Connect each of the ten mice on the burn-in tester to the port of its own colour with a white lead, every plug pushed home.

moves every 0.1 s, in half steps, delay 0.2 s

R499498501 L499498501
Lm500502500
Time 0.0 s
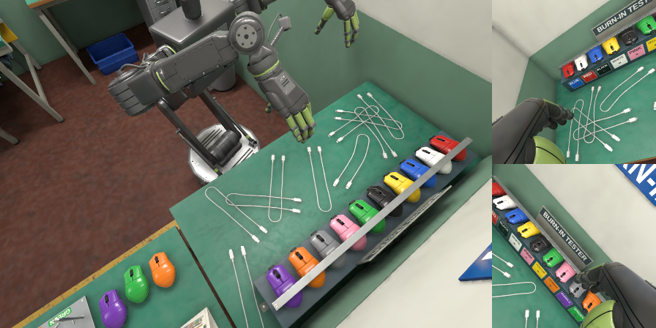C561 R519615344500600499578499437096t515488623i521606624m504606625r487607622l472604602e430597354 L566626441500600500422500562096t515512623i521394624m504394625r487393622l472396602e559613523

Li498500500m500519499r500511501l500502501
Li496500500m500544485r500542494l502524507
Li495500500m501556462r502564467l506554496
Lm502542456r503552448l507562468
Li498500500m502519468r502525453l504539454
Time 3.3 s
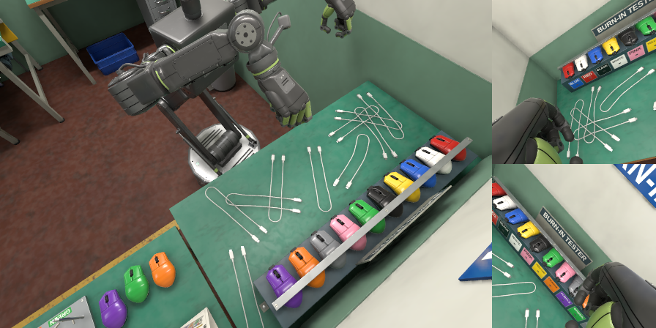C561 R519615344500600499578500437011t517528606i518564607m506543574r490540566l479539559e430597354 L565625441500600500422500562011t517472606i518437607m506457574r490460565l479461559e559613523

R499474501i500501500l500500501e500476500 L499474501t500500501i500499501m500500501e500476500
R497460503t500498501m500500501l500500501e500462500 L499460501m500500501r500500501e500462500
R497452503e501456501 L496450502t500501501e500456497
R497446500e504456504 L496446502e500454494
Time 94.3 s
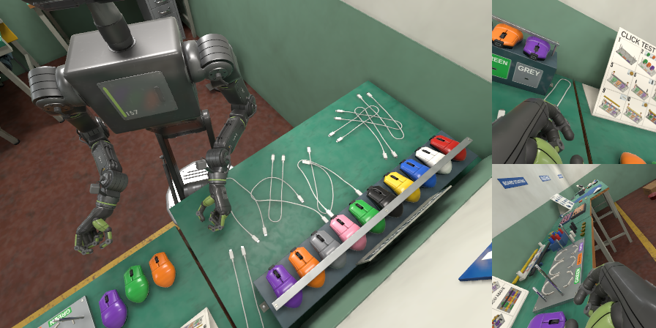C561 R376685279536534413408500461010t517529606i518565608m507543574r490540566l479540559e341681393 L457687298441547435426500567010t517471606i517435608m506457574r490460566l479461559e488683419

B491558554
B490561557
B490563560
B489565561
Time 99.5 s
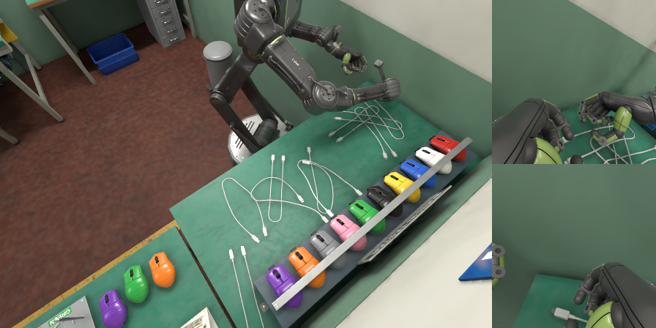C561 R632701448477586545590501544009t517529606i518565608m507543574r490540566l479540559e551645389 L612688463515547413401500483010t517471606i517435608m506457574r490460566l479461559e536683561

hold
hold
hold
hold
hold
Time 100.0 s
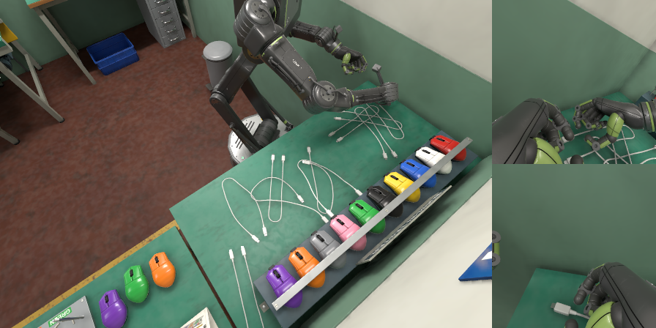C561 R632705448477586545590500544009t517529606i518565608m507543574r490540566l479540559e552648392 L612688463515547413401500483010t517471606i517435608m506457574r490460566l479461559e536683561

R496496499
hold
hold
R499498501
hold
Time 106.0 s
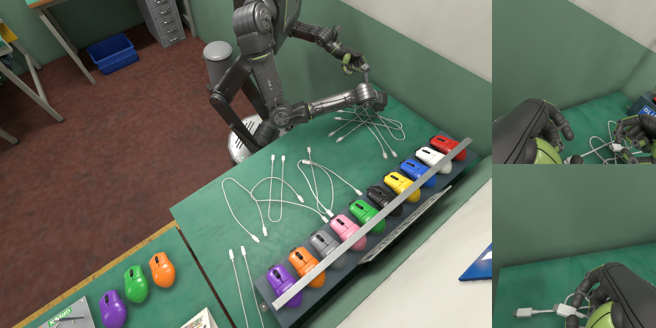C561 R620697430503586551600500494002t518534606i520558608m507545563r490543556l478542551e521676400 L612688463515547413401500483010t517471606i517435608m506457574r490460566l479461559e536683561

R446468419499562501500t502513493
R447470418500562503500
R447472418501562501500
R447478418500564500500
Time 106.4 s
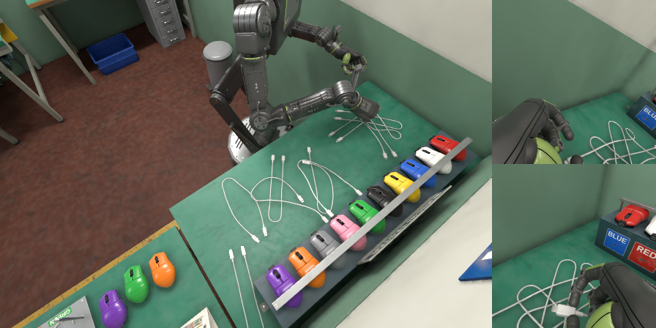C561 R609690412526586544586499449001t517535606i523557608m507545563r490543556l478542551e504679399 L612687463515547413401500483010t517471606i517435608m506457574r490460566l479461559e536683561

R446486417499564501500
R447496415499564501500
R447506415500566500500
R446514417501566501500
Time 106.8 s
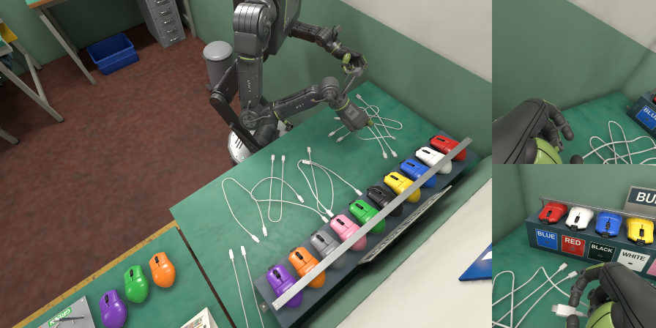C561 R598685393544585527553500415001t518535606i523557608m507545563r490543556l478542551e496681405 L612687463515547413401500483010t517471606i517435608m506457574r490460566l479461559e536683561

R446518417500566503500
R449520416500566503500t504513493i498487491
R449520416499566501500
R449520416499566501500e523502507
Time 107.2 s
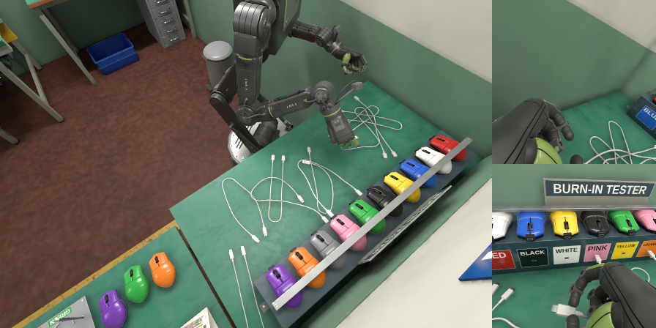C561 R587687373553585504507500400001t518535606i523557608m507545563r490543556l478542551e494684412 L612687463515547413401500483010t517471606i517435608m506457574r490460566l479461559e536683561

R450520418501564501500e526498491
R447518415500564500500t501512494i502489494e538496491
R450520418499564501500t501513493i502488493e546496490
R459522420499560501500i502488492e552492484
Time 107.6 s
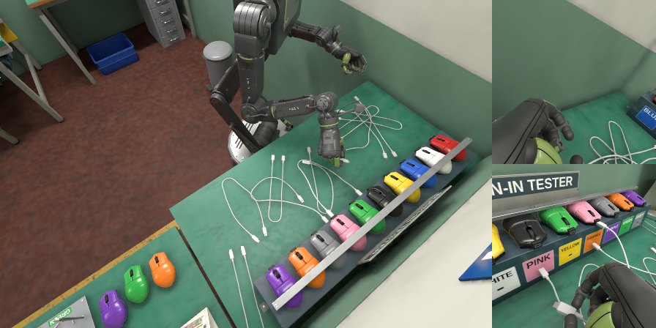C561 R575691353548585479459500409002t520534606i519558608m507545563r490543556l478542551e499685415 L612687463515547413401500483010t517471606i517435608m506457574r490460566l479461559e536683561

R470524425499550501500i501487492e551488479
R489530437500534500500e543486476
R504534450500518500500
R512528465
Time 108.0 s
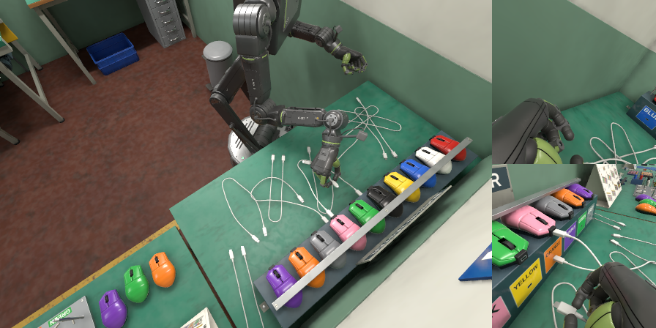C561 R566696334535585460424500435002t520534606i518558608m507545563r490543556l478542551e509683411 L612687463515547413401500483010t517471606i517435608m506457574r490460566l479461559e536683561

R513520479
R507508493499500499500t500511494i502490494
R503500500t499507497i501494497
Rt499506497i501495497
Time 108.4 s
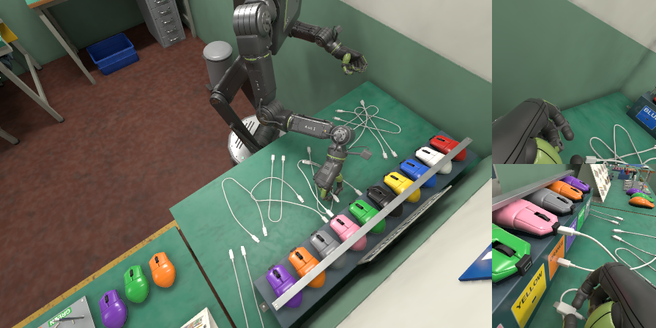C561 R567703326531585457419500441002t520534607i518557608m507545563r490543556l478542551e514681408 L612688463515547413401500483010t517471606i517435608m506457574r490460566l479461559e536683561

hold
hold
hold
hold
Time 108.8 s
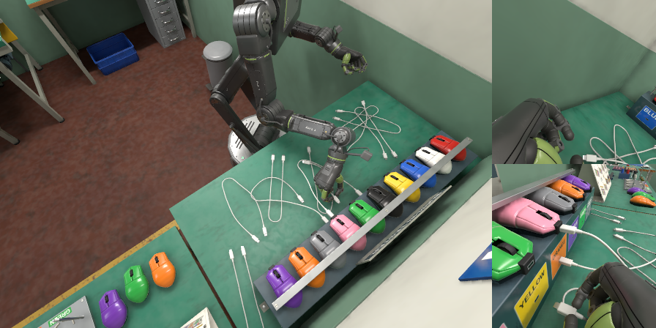C561 R568703325532584457419500441002t520534606i518558608m507545563r490543556l478542551e514681408 L612688463515547413401500483010t517471606i517435608m506457574r490460566l479461559e536683561

R499496504
hold
hold
hold
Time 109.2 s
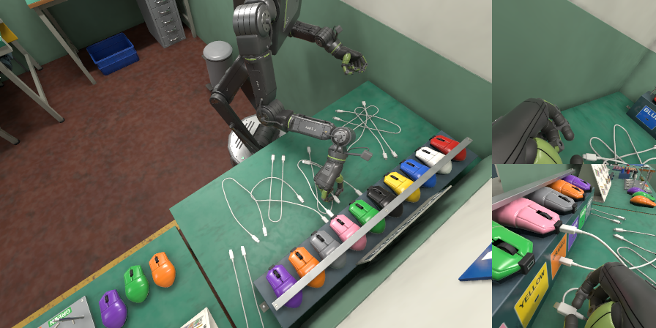C561 R568703325532584457419500441002t519534606i518558608m507545563r490543556l478542551e514681408 L612688463515547413401500483010t517471606i517435608m506457574r490460566l479461559e536683561

hold
R501498499500500503500
R507496490500494508500
R510494480499486513500
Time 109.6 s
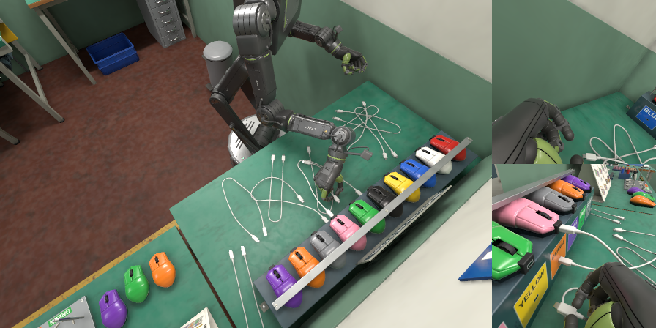C561 R568703326532584457419500441002t519534606i518558608m507545563r490543556l478542551e514681408 L612688463515547413401500483010t517471606i517435608m506457574r490460566l479461559e536683561

R512496478498490509500
R512496481
R509498490
R505498494500500500500
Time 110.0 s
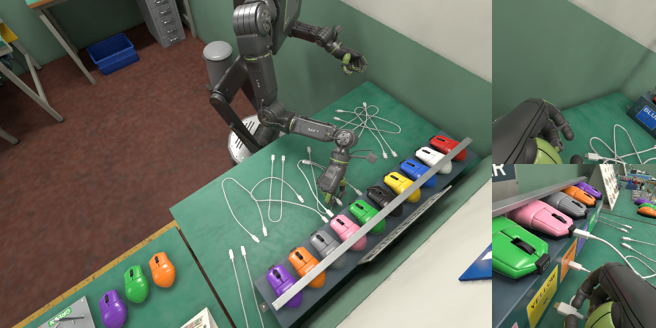C561 R569703323529586458423495437002t519534606i518558608m507545563r490543556l478542551e515679404 L612688463515547413401500483010t517471606i517435608m506457574r490460566l479461559e536683561

R505496494
R504496493
hold
Rt500507497i502492496
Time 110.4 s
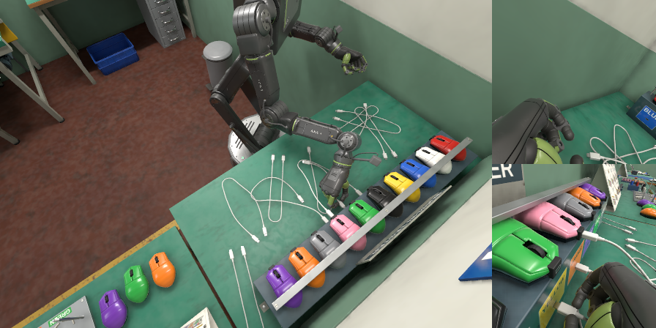C561 R571703320528586458423494436002t519534606i518558608m507545563r490543556l478542551e518678403 L612688463515547413401500483010t517471606i517435608m506457574r490460566l479461559e536683561

Rt500508496i502491495
Rt500510495i502490494
Rt501511494i502489493
Rt502516491i503484490m500500501r500500501
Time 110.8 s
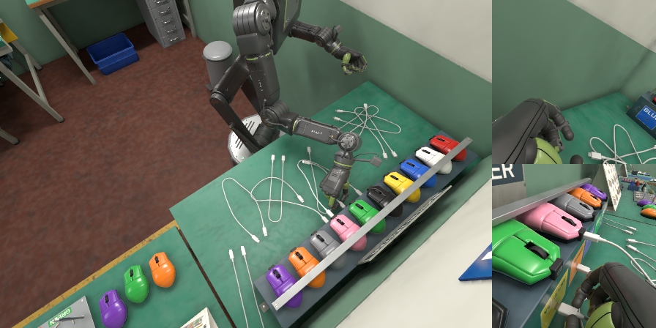C561 R571703319528586458423494436002t518534606i519558608m507545563r490543556l478542551e518678403 L612687463515547413401500483010t517471606i517435608m506457574r490460566l479461559e536683561

R503498500499502499500t503525483i505477482
R506498500497506497500t504528480i505474479
R508498497497512500500t504529479i506473478
R512498492500514500500m500500499r500500499
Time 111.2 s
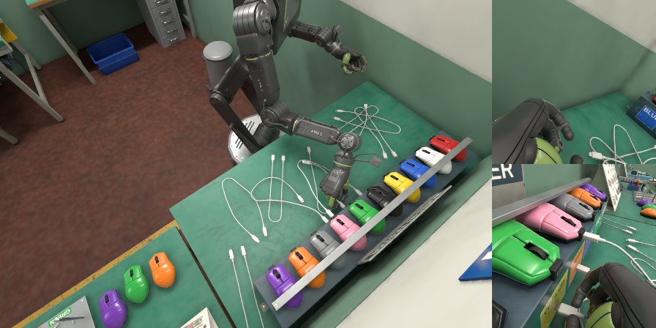C561 R572703319528586458423494437002t518534606i519558608m507545563r490543556l478542551e518678403 L612687463515547413401500483010t517471606i517435608m506457574r490460566l479461559e536683561

R514496488500514500500
R514496488499512499500
R515496486499508499500
R511496488
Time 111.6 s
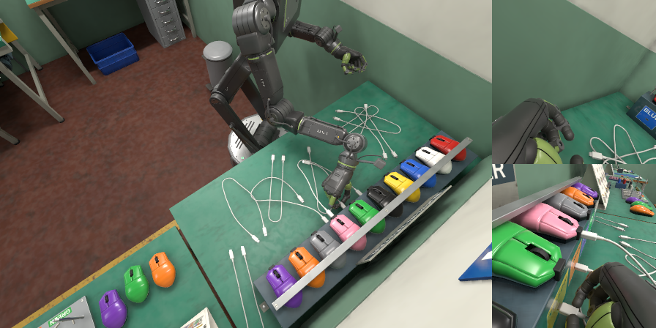C561 R572703319524586455417494445001t518535607i518559608m507545563r490543556l478542551e523676402 L612687463515547413401500483010t517471606i517435608m506457574r490460566l479461559e536683561

R508496491499498499500
R507496495499496499500
hold
hold
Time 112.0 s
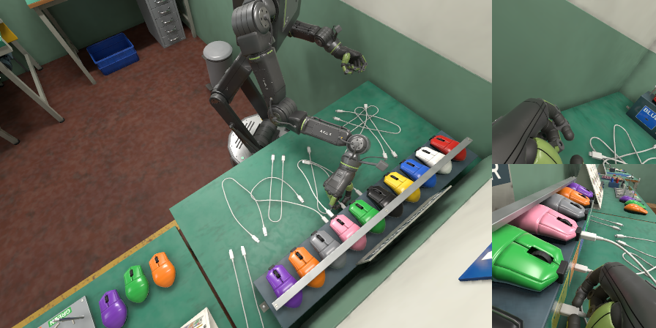C561 R573703318523586453415494448001t516536606i518559608m507545562r490543556l478542551e525675402 L612687463515547413401500483010t517471606i517435608m506457574r490460566l479461559e536683561

R503498497
R499498501t504521485i505477484
Rt501508496i501491496
Rt500499500i500501500
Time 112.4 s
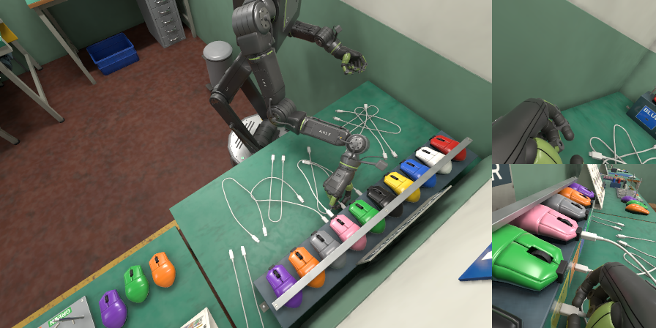C561 R573703318523585453415494447001t517536606i518559608m507545562r490543556l478542551e524675402 L612687463515547413401500483010t517471606i517435608m506457574r490460566l479461559e536683561

Rt500497500i500503500
Rt500495500i500506500
R499500501t500491500i499508499m500499505r500498503l500498504
Rt501494500i499506499m500499506r500499503l500499503
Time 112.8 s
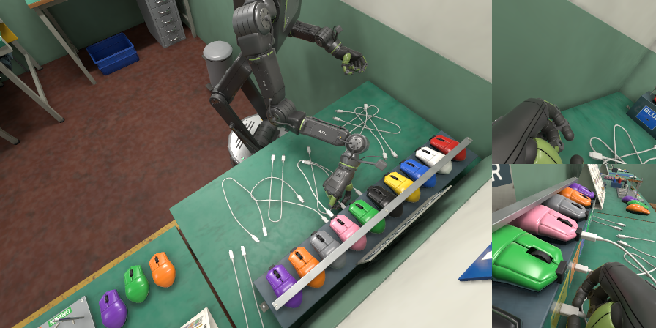C561 R573703318524585453415494447003t516535606i518560608m507545562r490543556l478542551e524676402 L612687463515547413401500483010t517471606i517435608m506457574r490460566l479461559e536683561

Ri500502500m500501507r500498507l501498506
R497498503i500499500m500500506r500500504l501500503
R492502509504498496500m500500505r500499503l500500503
R488504513507496490500m500499504r500500502l500500502
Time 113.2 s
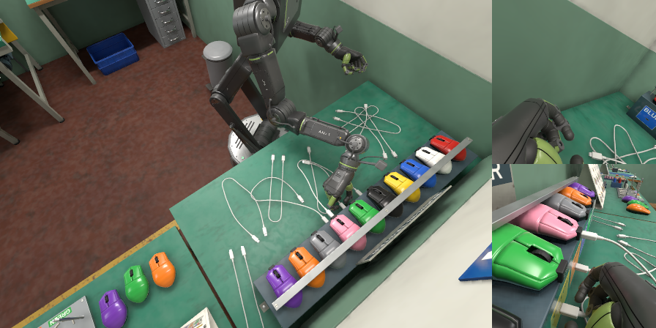C561 R573703318523585454416494447013t517527606i517568608m507544568r490542560l478540554e524676402 L612688463515547413401500483010t517471606i517435608m506457574r490460566l479461559e536683561

R491500510504496493500r500500502
Rr500500502
Rr500500502l501500501
R500498503
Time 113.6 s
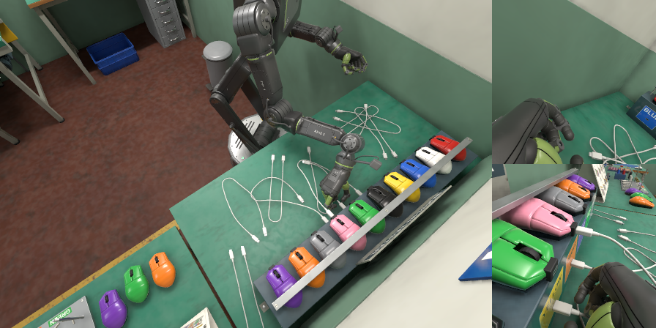C561 R571704320528586457417500445013t517527606i517566608m507544574r490541564l478540558e521678404 L612688463515547413401500483010t517471606i517435608m506457574r490460566l479461559e536683561

Rt500501500i500499500r500499501l501499501
R496488504t500503499i500497499m500500499r500499500
R491478510t500501500i500499500m499500500r500499501
R480468528t500505498i501496498m500500499r500500499l500500499
R466462544t500499500i500500501m500500501r500500501l500501500e464518519
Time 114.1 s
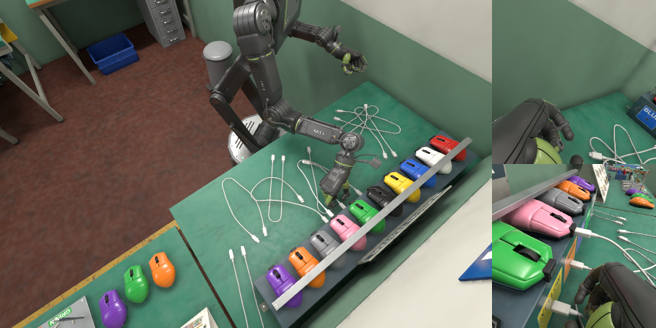C561 R571703320528586457417500445010t518529606i518565607m507544573r490540566l479539559e521678404 L612688463515547413401500483010t517471606i517435608m506457574r490460566l479461559e536683561

R449462551500498500500t500503499i500496499m500500499r500500499l500501499e450522523
R433468545t500499501i500501501m500500501r500500501l500500501e439522526
R416474522500494500500t500499501i500501500e429516517
R405478495500492500500e418508504
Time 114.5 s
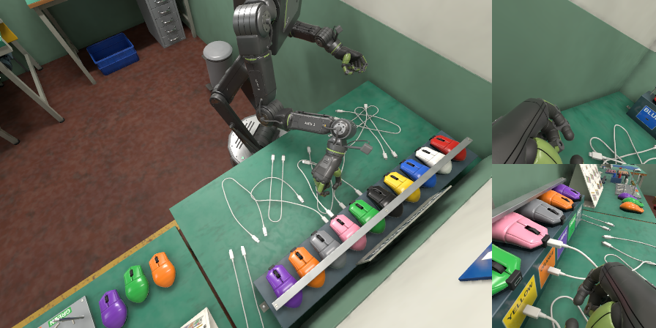C561 R562695329529586457417500444007t518531605i518563607m506543573r490540566l479539559e514681408 L612688463515547413401500483010t517471606i517435608m506457574r490460566l479461559e536683561

R400482477501490501500
R400486467501488501500
R400488462500488500500
R401490457500490500500e420486493
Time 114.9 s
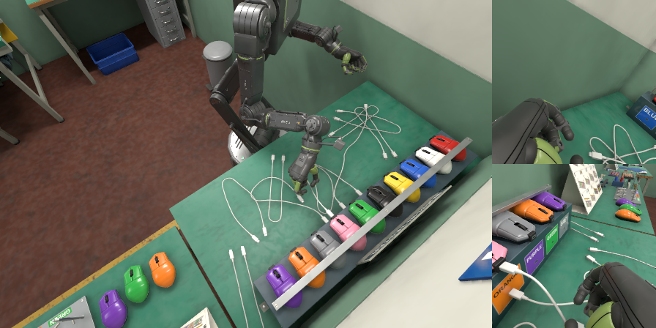C561 R542691328531586460421500438009t517529606i518564607m506543574r490540566l478539560e497683410 L612687463515547413401500483010t517471606i517435608m506457574r490460566l479461559e536683561

R402494450500490500500e423480490
R405498444500488500500
R407504439501488501500
R411510434501488501500
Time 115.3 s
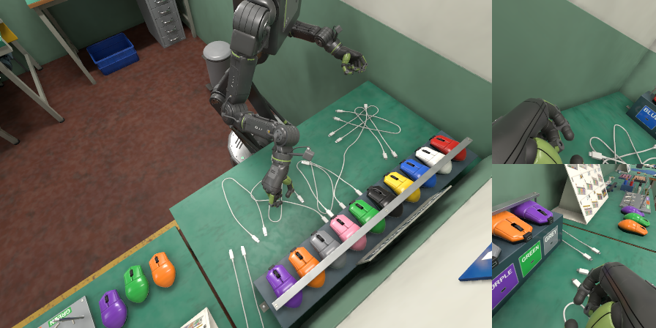C561 R520690317535586463427500432009t517529606i518564607m506543574r490540566l478539560e479680408 L612687463515547413401500483010t517471606i517435608m506457574r490460566l479461559e536683561

R419516435499488501500e452472481
R429522442499490501500e459474482
R447536458500494500500
R466548475500496500500
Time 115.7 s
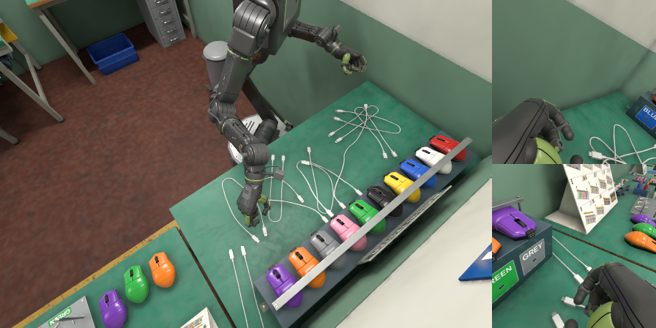C561 R501694303538587467434500425009t517529606i518564607m506543574r490540566l478539560e467675405 L612687463515547413401500483010t517471606i517435608m506457574r490460566l479461559e536683561

R487548491
R499538499
R503520503
hold
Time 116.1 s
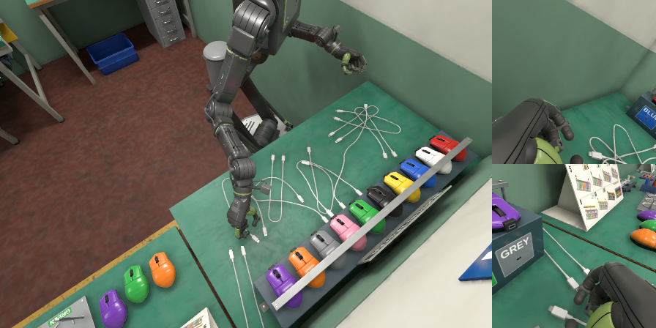C561 R495702298539587469436501423009t517529606i518564607m506543574r490540566l478539560e465673404 L612687463515547413401500483010t517471606i517435608m506457574r490460566l479461559e536683561

hold
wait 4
R503498500
hold
hold
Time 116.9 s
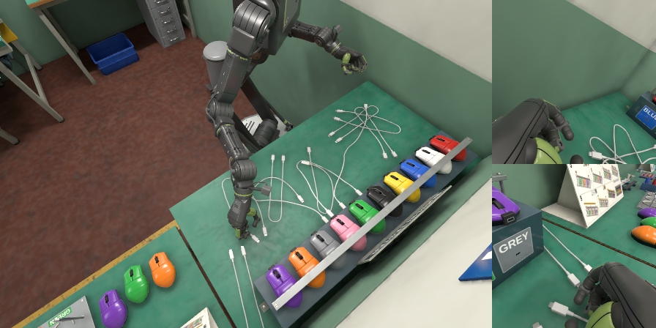C561 R495705298538587468436500423009t517529606i518564607m506543574r490540566l478539560e465674405 L612687463515547413401500483010t517471606i517435608m506457574r490460566l479461559e536683561

hold
R501496501e511506502
Re536520508
Re557528511
R504498501e566528511
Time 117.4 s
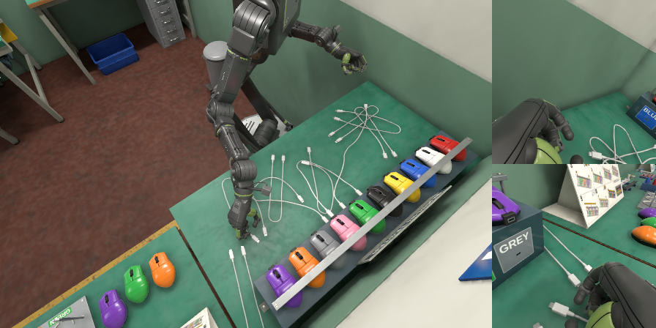C561 R495705298538587468436500423009t517529606i518564607m506543574r490540566l478539560e467674405 L612687463515547413401500483010t517471606i517435608m506457574r490460566l479461559e536683561

Re568524508
Re565520505
hold
hold
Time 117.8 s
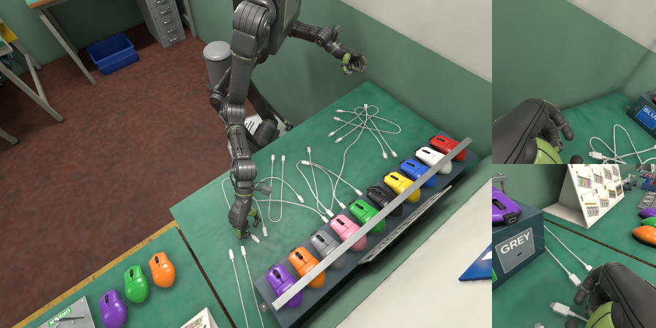C561 R495705298539587468436500423009t517529606i518564607m506543574r490540566l478539560e480680407 L612687463515547413401500483010t517471606i517435608m506457574r490460566l479461559e536683561

hold
R502508491500504500500t500498500i500502500
R505520483499506501500
R506524481497506500500
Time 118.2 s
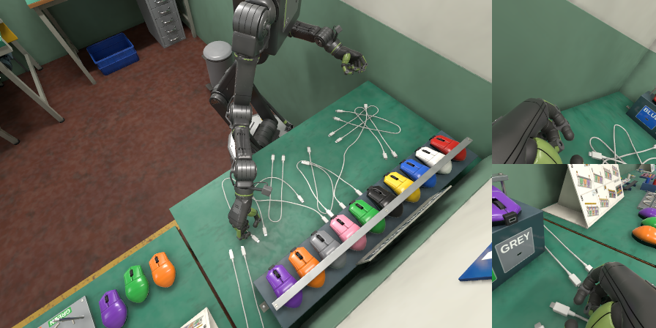C561 R495705297538587468436500423010t517529606i518564607m506543574r490540566l478539560e485681407 L612687463515547413401500483010t517471606i517435608m506457574r490460566l479461559e536683561

R505522486
R501520493500502500500
R499516499
R501508501
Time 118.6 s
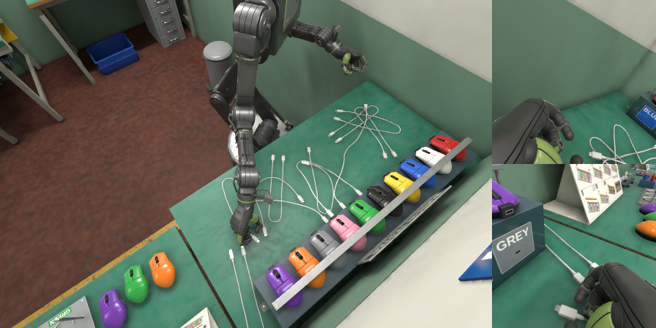C561 R496711293537586466433500426012t518527606i518566608m506543574r490540566l478539560e487681405 L612687463515547413401500483010t517471606i517435608m506457574r490460566l479461559e536683561

R501502501
hold
Rt500505500i500495500
hold
hold
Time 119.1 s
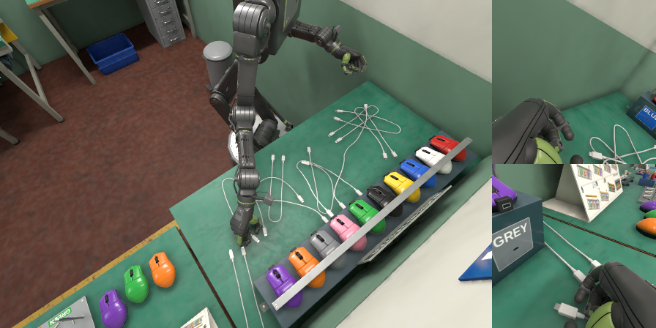C561 R496712293537586466433500426012t518528606i518566607m506543574r490540566l478539560e488681405 L612687463515547413401500483010t517471606i517435608m506457574r490460566l479461559e536683561

Ri500496500
Ri500496500
Rt499502501i500496501
Rt499503500i500496500
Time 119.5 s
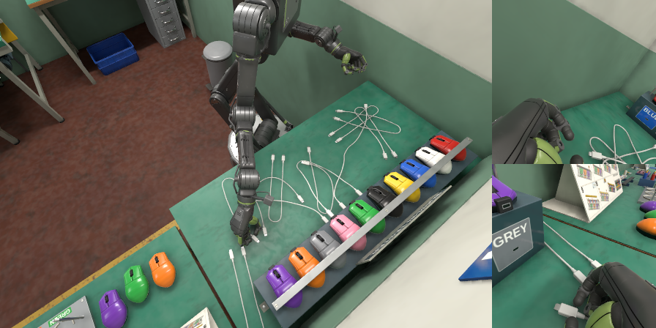C561 R496712293537586466433499426005t518532606i518562607m506543574r490540566l478539560e488681404 L612687463515547413401500483010t517471606i517435608m506457574r490460566l479461559e536683561

Ri500501500
Rt500504498i501496498m500500499r500500499l500500499
Rt501508495i502491495m500500497r500500497l501500497
Rt501512493i502487492
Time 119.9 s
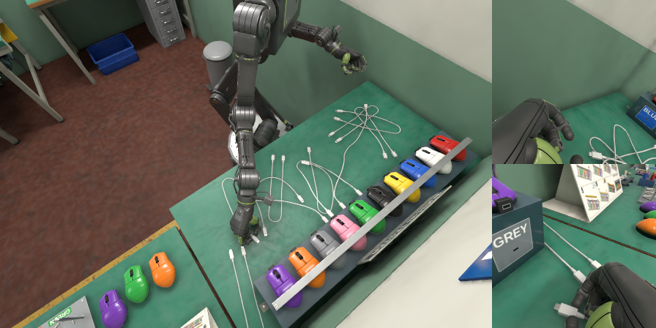C561 R496712293537586466433499426002t518533607i518559608m506543574r490540566l478539560e488681404 L612687463515547413401500483010t517471606i517435608m506457574r490460566l479461559e536683561

Rm500500497r500500497
Rt501513494i503487493m500500497r500500497l501501497
Rm500500497
Rm500500497r500500497
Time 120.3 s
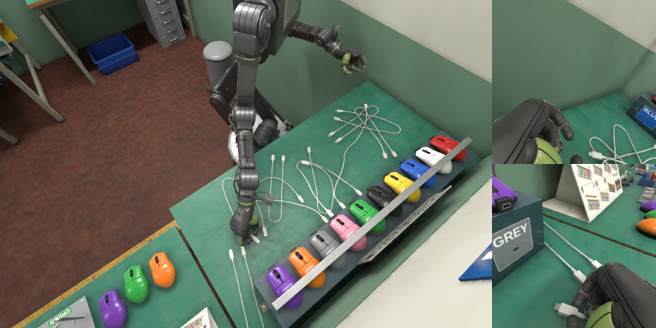C561 R496712293537586466433499426002t518534606i518558607m507543571r490540563l479539557e488681404 L612687463515547413401500483010t517471606i517435608m506457574r490460566l479461559e536683561

R502500504t501513493m500500497r500500497l500500498
R502488504
R504474504500502500500m500500497r500501497l500500498
R520452505499506499500t501509496i502490495m500500497l500501498
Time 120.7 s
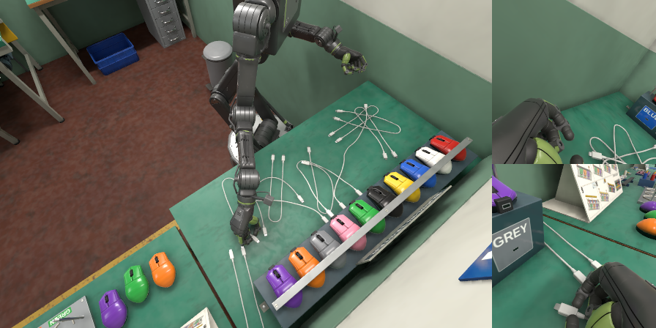C561 R496712293537586466433499426001t518534606i518558608m507544567r490540560l479540554e488681405 L612687463515547413401500483010t517471606i517435608m506457574r490460566l479461559e536683561

R540440509499512499500t500505498i501494497
R564444512499522499500m500501498r500501499
R581456511497528497500t500506497i501493496l500501499
R576482496497522497500t501508496i502492495r499501499
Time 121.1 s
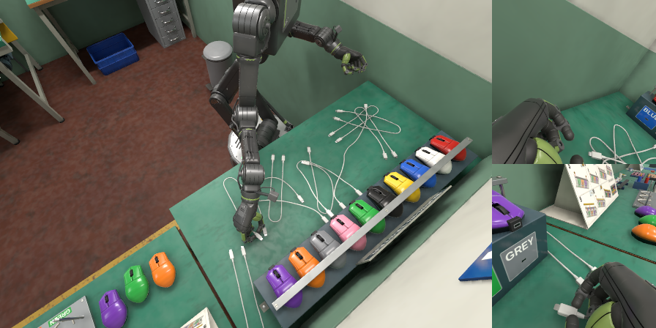C561 R500704294536586464429500429001t518534606i519558608m507544564r490541557l479541552e492681404 L612687463515547413401500483010t517471606i517435608m506457574r490460566l479461559e536683561

R558510480497512500500t500506497i501493496r499501499
R537522474i501494496
R520520478499500499500r500502499
R508510488
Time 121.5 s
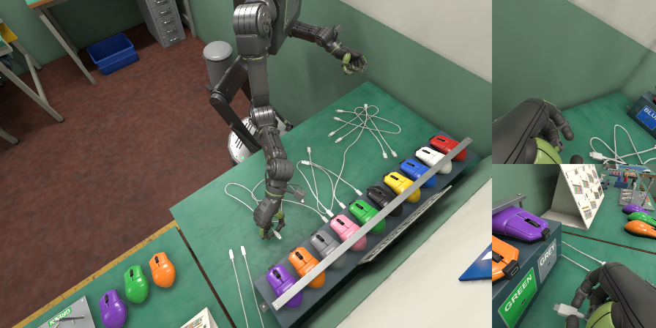C561 R515700293531585457419499441002t518534606i519558608m507545563r490542556l478542551e507680402 L612688463515547413401500483010t517471606i517435608m506457574r490460566l479461559e536683561

Ri501494497
hold
hold
R500498503
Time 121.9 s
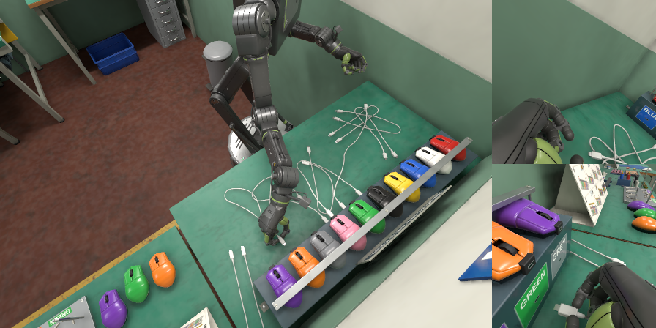C561 R518703290531584456419500441002t518534606i518558608m507545563r490543556l478542551e509679400 L612687463515547413401500483010t517471606i517435608m506457574r490460566l479461559e536683561

hold
R499498501
R497498503
hold
hold
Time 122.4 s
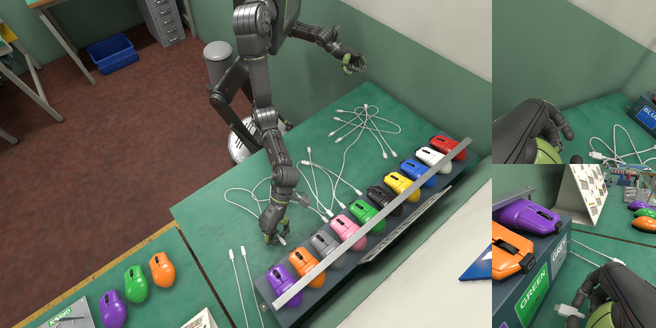C561 R518703290531584456419500441002t518534606i518558608m507545563r490543556l478542551e509679400 L612687463515547413401500483010t517471606i517435608m506457574r490460566l479461559e536683561

hold
R508496488502508507500
R516496476505512512500
R519496476503508508500t501506497i501493496
R513498482t501505498i501494496
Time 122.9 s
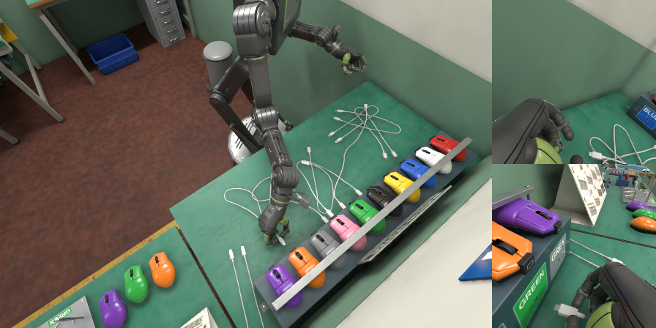C561 R518703289528585456418498443002t518534606i518558608m507545563r490543556l478542551e510678399 L612687463515547413401500483010t517471606i517435608m506457574r490460566l479461559e536683561

R509496490
R505496494
R504496496
R505496494
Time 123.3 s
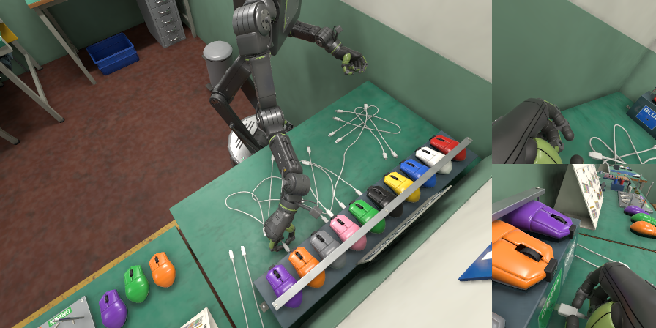C561 R521703284524587457416496446002t518534606i518558608m507545563r490543556l478542551e514674394 L612688463515547413401500483010t517471606i517435608m506457574r490460566l479461559e536683561

hold
R501496499499500501500t501507497i501492496
R503498500t502508496i502491495
Rt502510496i502490495
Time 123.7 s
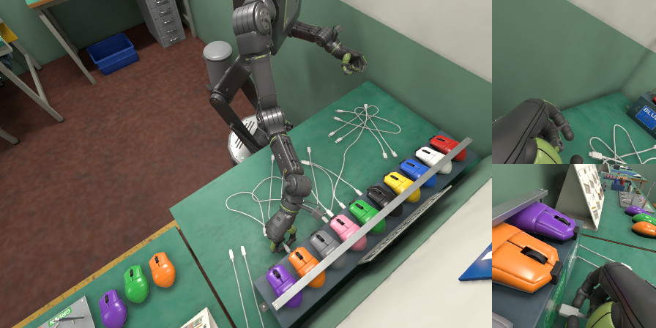C561 R521703283524587457416496446002t518534606i518558607m507545563r490543556l478542551e514673393 L612687463515547413401500483010t517471606i517435608m506457574r490460566l479461559e536683561

Rt502511495i502489494
Rt502516491i503484490r500500501
Rt504525483i506477482m500500501r500499501l500500501
R504498498499500499500t505528480i507474479
